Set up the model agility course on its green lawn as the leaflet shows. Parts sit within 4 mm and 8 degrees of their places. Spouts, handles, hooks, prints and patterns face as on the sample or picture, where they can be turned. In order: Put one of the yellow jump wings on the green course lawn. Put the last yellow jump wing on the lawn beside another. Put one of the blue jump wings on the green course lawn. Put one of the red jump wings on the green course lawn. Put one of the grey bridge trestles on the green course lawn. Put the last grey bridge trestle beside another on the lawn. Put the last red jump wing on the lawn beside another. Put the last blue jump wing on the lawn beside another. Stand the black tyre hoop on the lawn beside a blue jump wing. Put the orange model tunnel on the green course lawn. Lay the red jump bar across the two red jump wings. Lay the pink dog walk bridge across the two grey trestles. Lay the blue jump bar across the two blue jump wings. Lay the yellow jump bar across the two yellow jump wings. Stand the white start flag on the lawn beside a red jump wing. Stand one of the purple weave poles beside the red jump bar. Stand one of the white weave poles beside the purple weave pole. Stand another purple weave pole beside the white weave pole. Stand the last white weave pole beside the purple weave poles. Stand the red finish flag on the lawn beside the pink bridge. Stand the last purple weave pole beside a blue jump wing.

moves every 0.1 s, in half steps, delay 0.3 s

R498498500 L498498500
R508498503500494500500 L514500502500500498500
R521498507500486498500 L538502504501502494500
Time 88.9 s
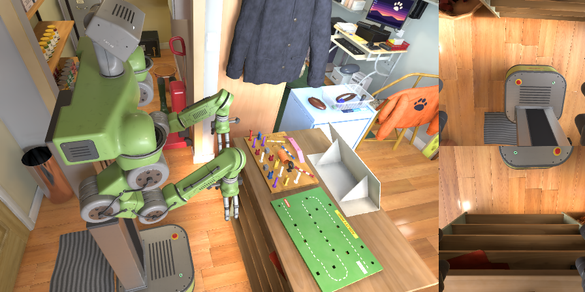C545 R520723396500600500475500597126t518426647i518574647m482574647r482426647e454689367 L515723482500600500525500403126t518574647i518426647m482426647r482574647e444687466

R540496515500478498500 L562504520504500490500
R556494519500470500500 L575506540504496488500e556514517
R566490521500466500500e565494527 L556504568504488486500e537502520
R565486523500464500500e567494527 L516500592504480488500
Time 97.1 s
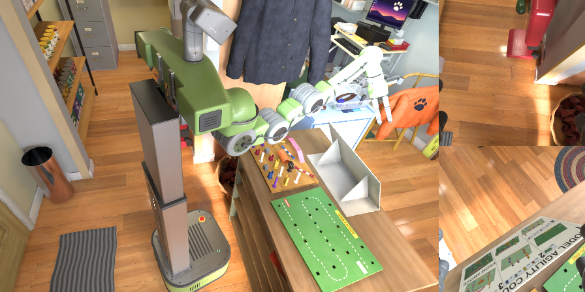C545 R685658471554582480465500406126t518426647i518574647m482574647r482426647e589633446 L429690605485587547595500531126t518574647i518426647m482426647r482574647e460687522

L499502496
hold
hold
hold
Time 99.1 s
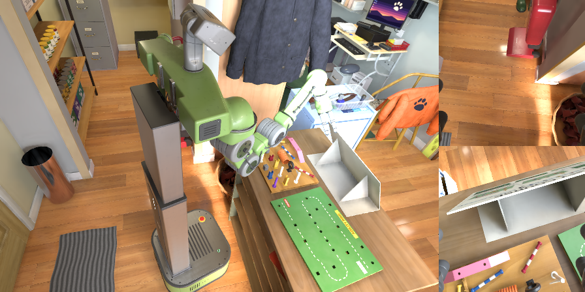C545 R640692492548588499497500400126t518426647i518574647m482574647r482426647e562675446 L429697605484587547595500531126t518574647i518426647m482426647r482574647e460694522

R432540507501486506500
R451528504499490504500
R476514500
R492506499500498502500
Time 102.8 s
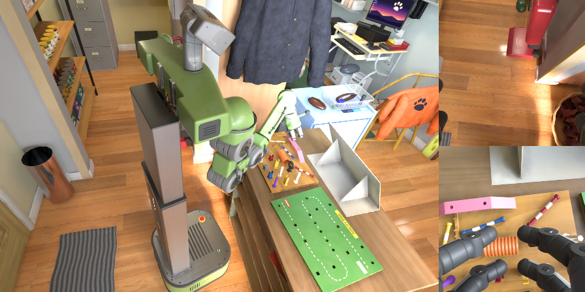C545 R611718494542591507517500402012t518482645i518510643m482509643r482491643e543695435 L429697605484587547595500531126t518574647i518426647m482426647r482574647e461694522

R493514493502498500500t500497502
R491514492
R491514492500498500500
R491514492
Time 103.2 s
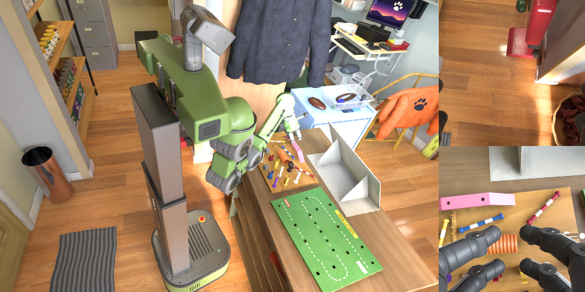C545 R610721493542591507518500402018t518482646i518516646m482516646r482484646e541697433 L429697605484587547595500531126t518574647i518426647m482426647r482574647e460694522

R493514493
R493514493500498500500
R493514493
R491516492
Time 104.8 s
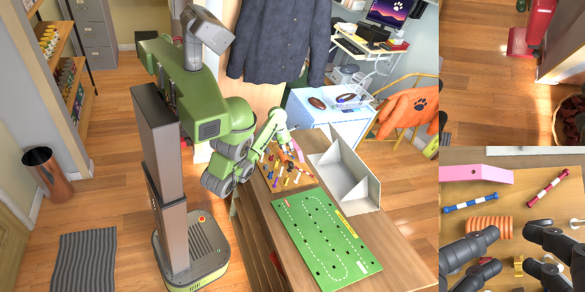C545 R602739488541591510524500403021t518482647i518518647m482518646r482482646e534706424 L429697605484587547595500531126t518574647i518426647m482426647r482574647e461694522

hold
hold
hold
R499512496500498500500
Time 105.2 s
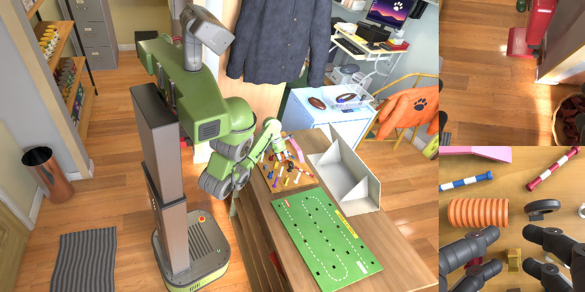C545 R599749486541591511526500403021t518482647i518518647m482518646r482482646e529712419 L429697605484587547595500531126t518574647i518426647m482426647r482574647e461694522

R499528494500496500500
R499534494
R499532496502498500500
R500518498
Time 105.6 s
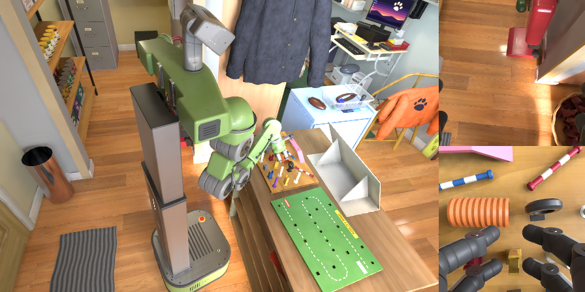C545 R599751486540591511527500404021t518482647i518518647m482518646r482482646e529712419 L429697605484587547595500531126t518574647i518426647m482426647r482574647e461694522

hold
hold
Rt500504500i500497500m500498500r500502500
Rt500506500i500495500m500496500r500504500
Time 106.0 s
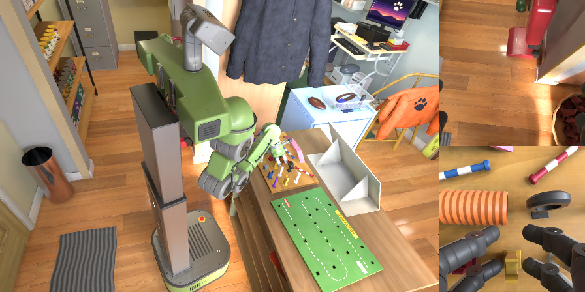C545 R599756486540591512528500404021t518482647i518518647m482518646r482482646e528714417 L429697605484587547595500531126t518574647i518426647m482426647r482574647e461694522

R498500498t500506500i500495500m500496500r500504500
Rt500506500i500495500m500496500r500504500
Rt500506500i500495500m500496500r500504500
Rt500506500i500495500m500496500r500504500
Rt500505500i500495500m500501500r500499500
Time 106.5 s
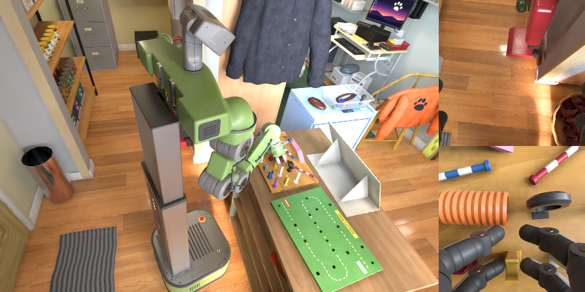C545 R599756486540591512528500404011t518487647i518514647m482515646r482485646e528714417 L429697605484587547595500531126t518574647i518426647m482426647r482574647e461694522

Ri500495500m500501500r500499500
Rt500503498i500496498m500495498r500505498
Rt500512494i500484492m500481493r500519493
Rt500506497i500492496m500489497r500511497
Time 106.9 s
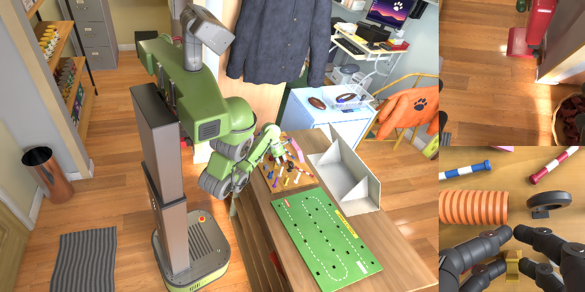C545 R599757486540591512528500404000t518494647i518509647m482513647r482487647e528714417 L429697605484587547595500531126t518574647i518426647m482426647r482574647e461694522

Rt500503498i500496498m500494498r500506498
Rt500502499
R500496498i500496498
R500478498
R500456498
R498428498
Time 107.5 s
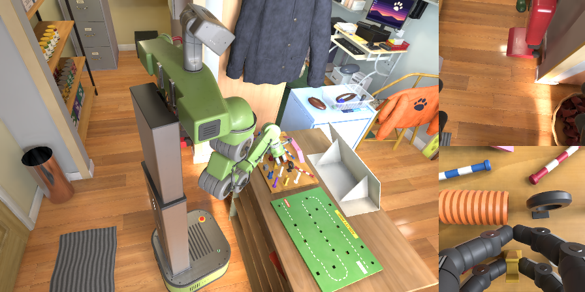C545 R599757486540591512528500404000t518495646i518508646m482512647r482488647e528714417 L429697605484587547595500531126t518574647i518426647m482426647r482574647e461694522

R501406496
R506394487500504500500
R514398474500510500500
R531420448498518500500
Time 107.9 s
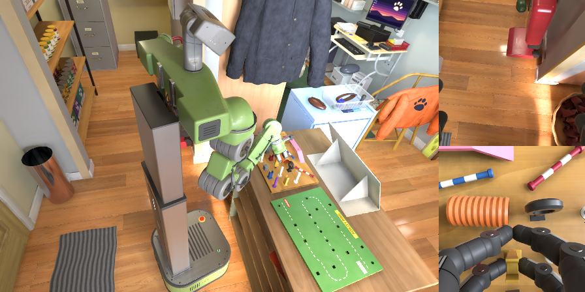C545 R599748486540591512528500404000t518495646i518508646m482512647r482488647e529712418 L429697605484587547595500531126t518574647i518426647m482426647r482574647e461694522

R547448424498526500500
R557480410500530500500
R560502404500532500500i500497499
R556516402498534500500
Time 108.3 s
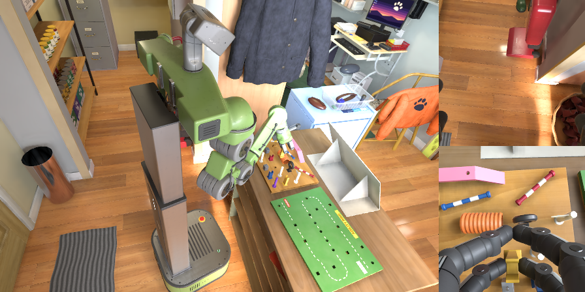C545 R602728480542590510522500402000t518495646i518508646m482512647r482488647e532704420 L429697605484587547595500531126t518574647i518426647m482426647r482574647e461694522

R554518401498534500500
R551518399498534500500
R547518396500534500500
R543518397500534500500
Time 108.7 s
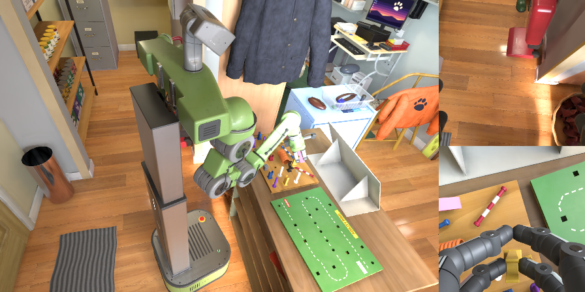C545 R614727461542591500499501400000t518495646i518508646m482512647r482488647e534704417 L429697605484587547595500531126t518574647i518426647m482426647r482574647e461694522

R541518395498534500500t500502498
R537518395498534500500
R534518392498534498500t500502499
R530518391498534498500
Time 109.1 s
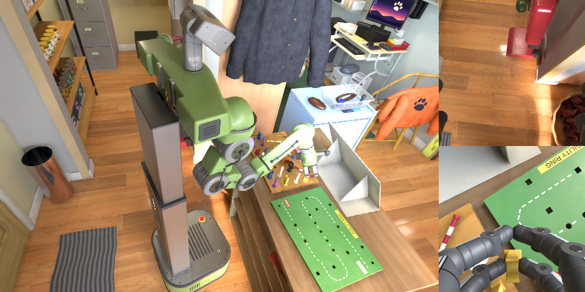C545 R625731440540591490475501403000t518495646i518508646m482512647r482488647e537705414 L429697605485587547595500531126t518574647i518426647m482426647r482574647e460694522

R526518391498534500500
R522518390500534500500
R518518389500534498500
R514518387498534498500
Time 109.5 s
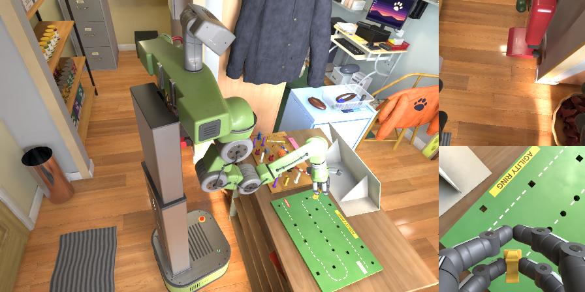C545 R632735418537591480452500412000t518495646i518508646m482512647r482488647e540706411 L429697605484587547595500531126t518574647i518426647m482426647r482574647e460694522

R512518388498534500500i500496498
R508516388498534500500
R504516389500534500500
R500516389500532500500
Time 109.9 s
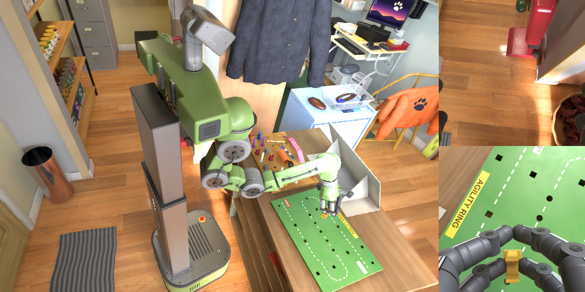C545 R636739394531591472432500427000t518495646i518508646m482512647r482488647e544707406 L429697605484587547595500531126t518574647i518426647m482426647r482574647e460694522

R498516388498532500500
R496518388498532500500
R495520394498532500500
R496528422498522498500
